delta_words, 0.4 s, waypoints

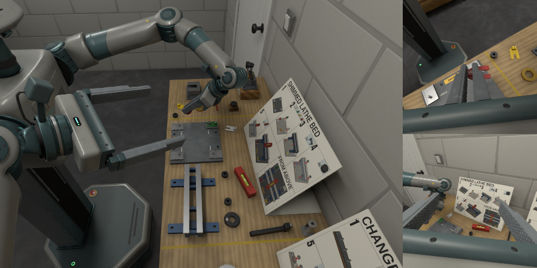R -83 312 354, 75 29 59, 54 23 -81, 128. L -62 622 745, -65 72 25, 36 0 93, 11. Base. Camera 769, 0 72 70, 100 0 0

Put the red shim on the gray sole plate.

R near 1 tipaway 0 L left 58 down 11 away 18 cw 33 close 11 B500500500
